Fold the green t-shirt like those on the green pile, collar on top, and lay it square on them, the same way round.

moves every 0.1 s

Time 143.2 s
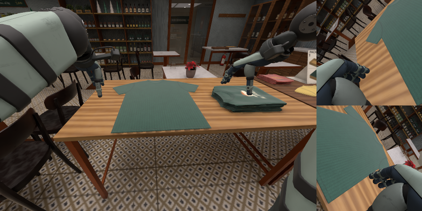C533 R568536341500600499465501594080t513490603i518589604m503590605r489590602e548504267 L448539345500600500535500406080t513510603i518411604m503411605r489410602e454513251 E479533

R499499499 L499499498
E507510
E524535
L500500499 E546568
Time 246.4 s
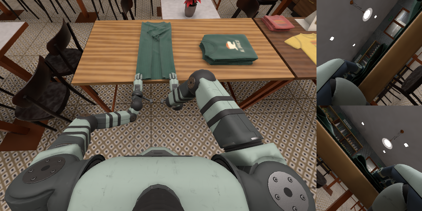C563 R524651377499564577498423564080t513490603i518589604m503589605r490590603e537575312 L472652376499565576501576435080t512511603i518412604m504410605r490410602e421616290 E500563

L500501499
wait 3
Lm500501500
hold
L500500499m499501500
L500501499
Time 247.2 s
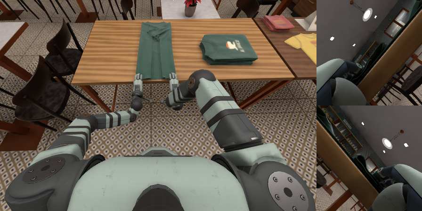C563 R524651377499564577498423564080t513490603i518589604m503589605r490590603e537575312 L471653376499564576501576436080t512511603i518411604m503410605r490410602e421617290 E500563

L501502499
hold
L500501499m500502500
hold
Lm500503500
hold
Lm500503501
hold
hold
Lm500504501
hold
Li500501500
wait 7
Lm500504501
hold
hold
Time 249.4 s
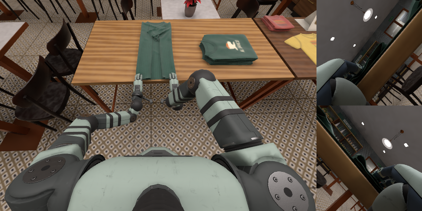C563 R524651377499564577498423564080t513490603i518589604m503589605r490590603e537575312 L471653376499564577501577436080t512511603i517411604m504411605r490410602e421617290 E500563

hold
hold
Lm501504500
hold
Li499499499
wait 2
Li500499499m500503501
Li500498499
Li500498498
Li500497498
Li500497498
Li500497498
Li500497498m499504500
Li500497498
Li500497498
R500501499 Li500497498m500504501
R500502499 Li501497498
Li501497498
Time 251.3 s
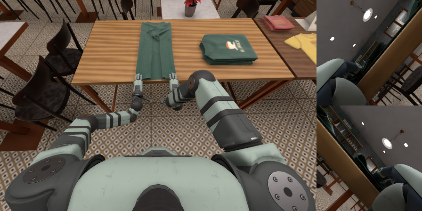C563 R524652377499564577498423564080t513490603i518589604m503589605r490590603e537576312 L471653376499564577501577436080t512511603i517410604m503410605r490410602e421617290 E500563

Li501496498
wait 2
Li500497498
Li500497498
Li500497498
Li500497498m500505501
Li500497498
R501499498t499502501i500498501m500498500r500498499 L500500499t500498501i500501500m500508502r500502500
R501498498 L500499498i500503501m500508501
R500497497t500504501i500496501m500497500r500498500 L500498497t500496501i500504501m500502500r500503500
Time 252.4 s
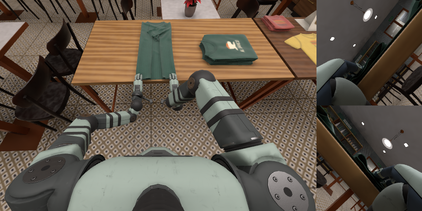C563 R524652377499564576498423564080t513491604i518588605m503588605r490588602e537575312 L471653376499564577501577436080t512510604i518412604m503411606r490412602e421617290 E500563

R500497497t500505501i500495501r500495500 L501498496t500493502i500502501m500501500r500505500
R500497497t500515503i500489502m500494501r500492500 Lt500483503i500506502m500504501
R501497497t500502500i500498500m500497500r500498500 L500498497t500498500i500502500m500503500r500501500
R501497497t500501500i500499500m501500500r500498500 L500498497t500500499i500504500m500504500r500503500
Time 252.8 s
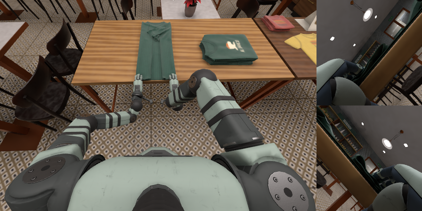C563 R524650376499564577498423564069t513501606i518581606m503583606r490582602e538575312 L472652375499564576501576436071t513498606i518415605m503413606r490415602e420617290 E500563

R501498497t500507501i500496501m500498500r500497500 L500498497i500503500m500504500
R501497497t500497499i500500499m500499500r500499500 L501498497t500499499i500502500m500505500r500504500
R500497497t500499499i500498499m500495500r500498500 L501498496i500496499r500504500
R500497497i500498499m500495500r500496500 L501498496t500497500m500504500r500504500
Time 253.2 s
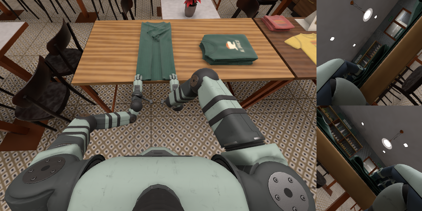C563 R524650375499564577499423564069t512500605i518580605m504582605r490581602e539574313 L472651374499565576501576435070t513500605i518417606m503417605r490419602e420616290 E500563

R500498497t500501499i500496500m500495500r500496500 L500497497m500505500r500504500
R501498497t500503500i500495500m500495500r500496500 L500497497t500496500r500505500
R501498497t500504500m500496500 L501497497m500505500
R501497497t500504500i500496500m500495500r500496500 L501497497t500496500m500505500r500504500
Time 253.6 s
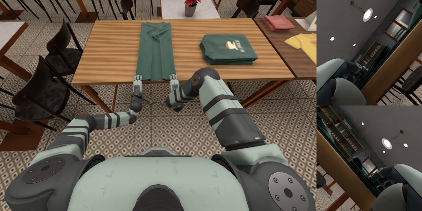C563 R524649375499564577498423564061t513502605i518575605m504576605r490576602e540573313 L471651373499565576501576435067t513496605i518413605m504421605r490424602e419616290 E500563

R500497497t500504500 L501497497t500497500m500505500
R500497497t500504500i500496500m500496500r500496500 L500497497t500496500m500505500r500505500
R501497496t500504500m500497500 L500497497m500505500
Rt500504500i500495500m500496500r500496500 Lt500496500m500505500r500505500
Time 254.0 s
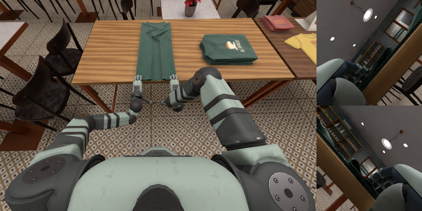C563 R524648374499564577498423564052t513507605i518571605m504571605r490571602e541573313 L471650372499565576501576435061t513492605i518413605m504425605r490429602e419616289 E500563

R500498497t500504500 L501497497m500505500
R500497497t500504500i500495500m500495500r500495500 L501497497t500496500m500505500r500504500
R500497497t500504500i500497500 L501497497t500496500m500505500
R501497497t500504500i500496500m500495500r500495500 L500497497m500505500r500505500
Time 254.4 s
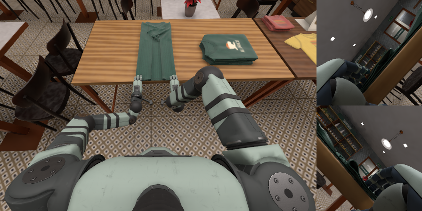C563 R524647373499564577498423564042t513511605i518566605m504566606r490567602e542572313 L472649372499565576501576435054t513488605i518413605m503430606r490432602e418616289 E500563

R501497497t500504500 L500497497t500497500m500505500
R501497497t501510498i500494499m500496499r500495500 Lt500497500m500506500r500505500
R500498496t500501500i500499500m500498500r500499500 L501498497t500497500m500506499
R500498496t500501500i500497500m500496500r500497500 L501497497t500497500m500506499r500505500
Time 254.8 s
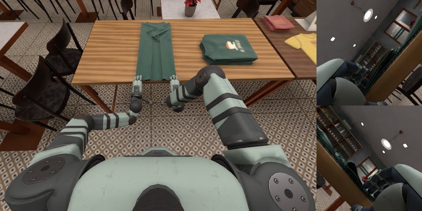C563 R524646372499564577498423564031t513518604i518562605m504562605r490562602e544572314 L472648371499565576501576436049t513485605i518413605m504434606r490437602e418615289 E500563

R501498497t499500500i500500501m500499500r500496500 L500497497t500497500m500506499
R501497497t501513498i500493499m500496499r500495500 L500498497t500497500m500505500r500505500
R500497497t500501500i500499500m500498500r500499500 L501498496t500497500m500505500
R500497497t500501501i500497500m500495500r500497500 L501498496t500497500m500506500r500504500
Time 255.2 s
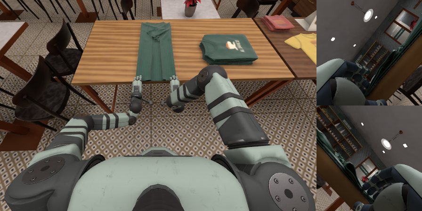C563 R524646371499564576499424564022t513524603i518558605m504559605r490558602e545572314 L472647370499564576501576436043t513482605i518413605m503439606r490442603e418615289 E500563

R500497497t499501501i500496500m500496500r500497500 L500498497t500497500m500506499
R501497497m500495500r500495500 L500498497t500497500m500507499r500505499
R501498497t500505500i500495500m500496500r500496500 L501497497t500497500m500507499
R500498497t501506499i500498500m500499500r500495500 Lt500496500
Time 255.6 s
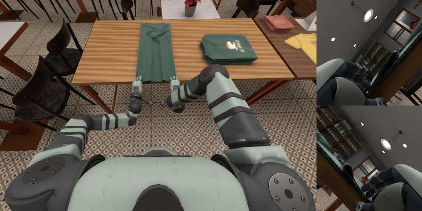C563 R524645371499564577498423564017t512525605i518554605m504554605r490554602e546571314 L472646369499564576501576436037t513478605i518413605m503443606r490446602e417615289 E500563

Rt502518494i500491497m500495498r500495500 Lt500496500r500501500
Rt499500500i500499500m500499500r499500500
Rt500506498i500496499m500497499r500498500 Lt500493498i500506502m500504499r500488500
Rt499492503i500504502m500501501r500502500 Lt499500500i500501500m500503499r500499500
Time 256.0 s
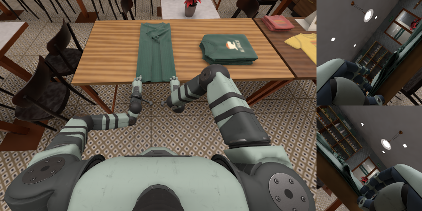C563 R524645370499564577498423564005t513532603i518550604m504551605r489551602e546571314 L472646369499564576501576436031t513473604i518414605m503445606r490444602e417615289 E500563

Ri500502501 Lt500501500i500503500r500503500
Li500504499r500505500
Li500507499r500503500
hold
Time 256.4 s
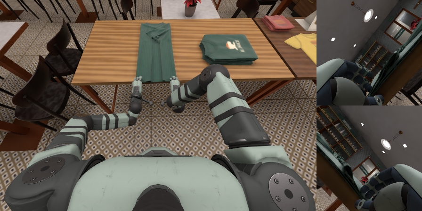C563 R524645370499564577498423564012t512527605i518552605m504552605r490552602e546571314 L472646369499564576501576436028t513474604i517422606m503445606r490446602e417615289 E500563

Rt500499500 Lt500499500i500506499
Li500508500
Li500510500
Li500510500
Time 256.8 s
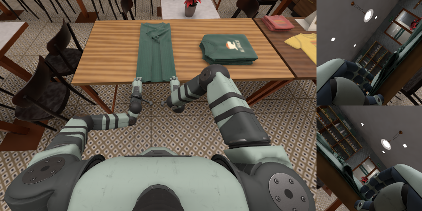C563 R524645370499564577498423564013t512527605i518552605m504552605r490552602e546571314 L472646369499564576501576436022t513473604i517432605m503445606r490447602e417615289 E500563

Li500511500
Li500511500
Lt500497499i500505500
Lt502482493i500507497m500508497r500501500
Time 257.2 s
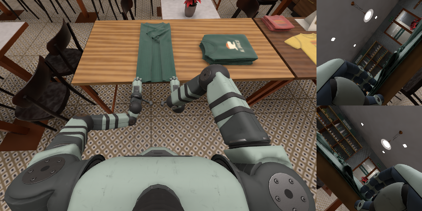C563 R524645370499564577498423564013t512526605i518552605m504552605r490552602e546571314 L472646369499564576501576436016t513473604i517443606m503445606r490447602e417615289 E500563

Lt500501501i500502500m500503500r499500500
R501499498t500498500i500503500m500502500r500502500 L500499498t499508502m500499500r500497500
R501497498t500497500m500503500r500503500 L500498497t499513503
R500496497t500498500i500502500r500502500 L500496498i500499500m500498499r500497500
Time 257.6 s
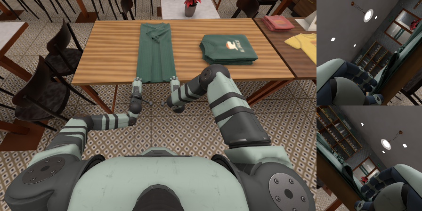C563 R524644370499564576499424564016t512525605i518554605m504554605r490554602e547571314 L472646369499565576501576435017t512474605i517445606m503445606r489445602e417615289 E500563

R500495497t500496500i500503500m500504500r500504500 L500495498t500505500i500498500m500498499r500497500
R500495497t500498500i500502500m500502500r500502500 L500494498t500501500i500499500m500499500r500498500
R501495498t500495500i500505500m500504500r500505500 L501495498t500503500i500496500m500497500r500496500
Rt500499500i500502500m500501500r500501500 L501496499t500502500i500498500m500498500r500498500
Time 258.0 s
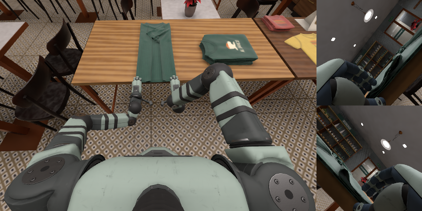C563 R524643369499564576498423564023t512522605i518557605m504557605r490558602e549570314 L472644368499565576501576435023t512478605i517443605m503443605r489442602e417614290 E500563

R501499500t501496500i500504500m500504500r500504500 L500498500t500505500i500495500m500495500r500495500
R500500501t501499500i500501500m500501500r500501500 L500500501t500501500i500499500m500499500r500499500
R500501502t500495500i500504500m500504500r500504500 L500501502t500504500i500496500m500497500r500496500
R500501502t500498500i500501500m500501500r500501500 L501501502t500502500i500499500m500499500r500499500
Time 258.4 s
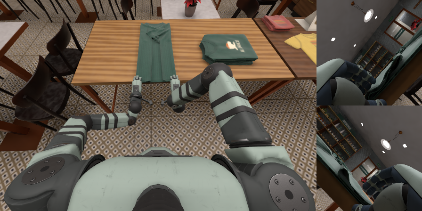C563 R524643370499564576498423564029t513519605i518560605m504560605r490561602e547570314 L472644369499565576501576435030t512482605i518439606m503439605r489439602e417614290 E500563

R500501501t500496500i500504500m500504500r500504500 L501501502t500505500i500496500m500495500r500496500
R500502501t500499500i500501500m500502500r500501500 L500502502t501501500i500499500m500499500r500499500
R500502502t500496500i500504500m500505500r500504500 L500502502t501504500i500496500m500496500r500496500
R500502502t500498500i500501500m500501500r500501500 L500501502t500501500i500499500m500499500r500499500
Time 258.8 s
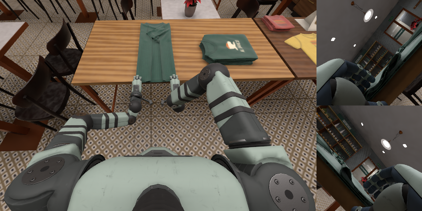C563 R524644372499564576499423564036t512515605i518563605m504564605r490564602e545570314 L471646370499565576501576435036t513485605i518436606m503436605r489435602e417614290 E500563

R500501501t500495500i500504500m500504500r500504500 L501501502t500505500i500496500m500496500r500496500
R500502501t500498500i500502500m500501500r500502500 L501501502t500502500i500499500m500499500r500499500
R501501502t500496500i500505500m500504500r500505500 L501502501t500504500i500496500m500496500r500496500
R501501502t500499500i500502500m500501500r500502500 L500501501t500501500i500498500m500499500r500498500
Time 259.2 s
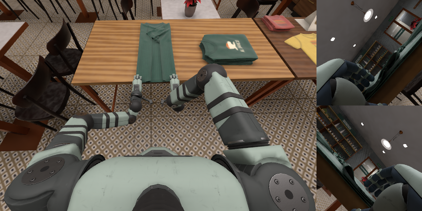C563 R524645373499564576499424564043t512512605i518567605m504567605r489568602e543570314 L472646372499564576501576436043t513489605i518433606m503433605r489432602e418614290 E500563

R500501501t500496500i500504500m500504500r500504500 L500502501t500504500i500495500m500496500r500495500
R500502501t500498500i500501500m500502500r500501500 L500501502t500502500i500498500m500498500r500498500
R500502501t500495500i500504500m500505500r500504500 L500501502t500505500i500496500m500495500r500496500
R500502502t500498500i500502500m500502500r500502500 L500501502t500502500i500498500m500498500r500498500
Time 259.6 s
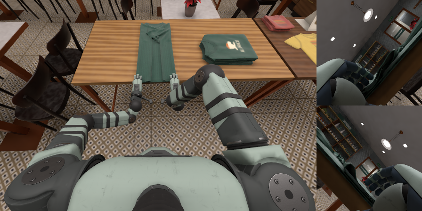C563 R524646374499564577498423564050t512508605i518570605m504571605r489571602e542571313 L471647373499565576501576435050t512492605i518429606m503429605r489428602e418614290 E500563

R500501502t500495500i500505500m500504500r500505500 L501502502t500505500i500495500m500495500r500495500
R500501501t500497500i500503500r500503500 L501501502t500503500i500497500m500497500r500497500
R501501501t500494500i500505500m500505500r500505500 L500501502t500506500i500495500m500495500r500495500
R501502501t501497500i500502500m500503500r500502500 L500501502t500503500i500497500m500497500r500497500
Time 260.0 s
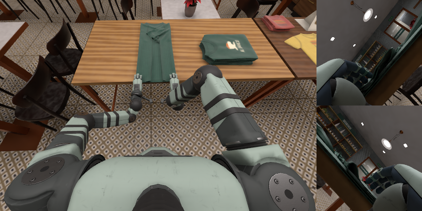C563 R524647375499564577498423564059t512504605i518575605m503575605r489576602e540571313 L471648374499565576501576435060t512497605i518424606m503424605r489424602e419614291 E500563

R500502502t501495500i500505500m500505500r500505500 L501502502t500505500i500495500m500495500r500495500
R500502502i500503500 L501501502
R501501502t500494500i500506500m500506500r500506500 L500501501t500506500i500494500m500494500r500494500
R501501502t500493499i500506500m500508500r500508500 L500501502t500508499i500493499m500492500r500493500
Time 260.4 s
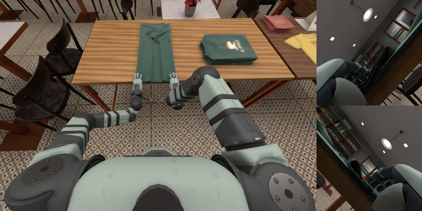C563 R524648376499564577498423564070t513498605i518581606m503581605r489581603e539572313 L471649375499565576501576435072t512503605i518418606m503419605r489418602e419615291 E500563

R500502503t500492498i500507499m500509500r500509500 L501502503t500508498i500493498m500492500r500492500
R500504503i500505499 L501503504
R500506503 L500505503
R500507501 L500507501i500499500
